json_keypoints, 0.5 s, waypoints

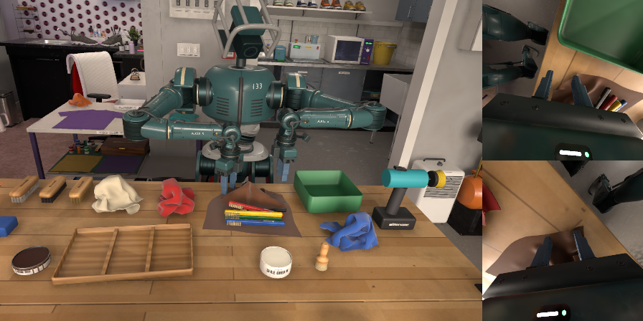R 335 -33 18, 0 -1 -100, -84 55 -1, 43. L 312 155 65, -1 0 -100, 98 20 -1, 37. Base. Camera 1350 -55 604, -90 5 -43, 3 100 6
{"right": {"points": [334.8, -32.7, 137.7, 361.8, -50.8, 17.9, 308.8, -16.0, 17.5]}, "left": {"points": [313.5, 155.1, 184.6, 339.8, 160.8, 64.3, 284.4, 149.5, 65.0]}, "base": [0.0, 0.0, 0.000]}

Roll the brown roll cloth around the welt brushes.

{"right": {"points": [334.8, -32.7, 138.1, 361.7, -50.8, 18.3, 308.8, -15.9, 17.9]}, "left": {"points": [327.9, 138.8, 182.2, 346.2, 156.9, 62.0, 307.1, 120.4, 62.5]}, "base": [0.0, -0.2, 0.000]}
